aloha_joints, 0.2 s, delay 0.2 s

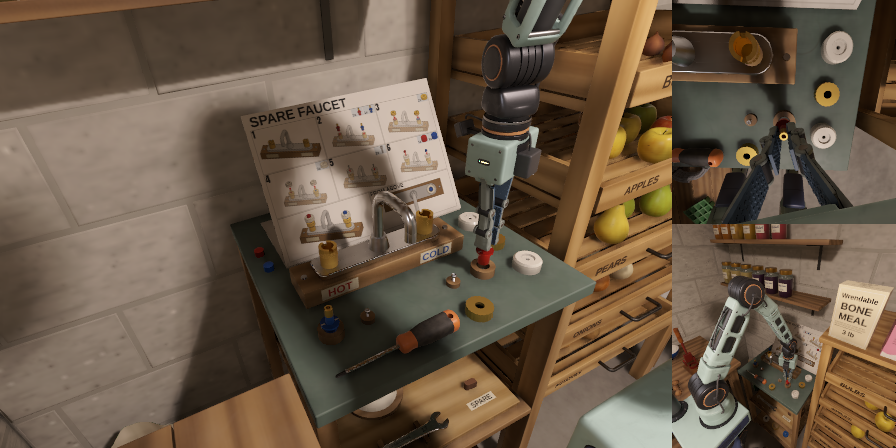R joints 9 29 -3 123 3 27 -31, 422 -81 81, 1 0 -100, 28 -96 0, 12. Torso joints 403. Base. Camera 24 357 474, 78 -32 -54, -43 -90 -8
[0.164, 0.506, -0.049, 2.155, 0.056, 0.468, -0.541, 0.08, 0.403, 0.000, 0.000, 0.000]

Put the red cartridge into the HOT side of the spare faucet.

[0.032, 0.335, -0.130, 2.101, 0.066, 0.700, -0.235, 0.00, 0.403, 0.000, 0.000, 0.000]
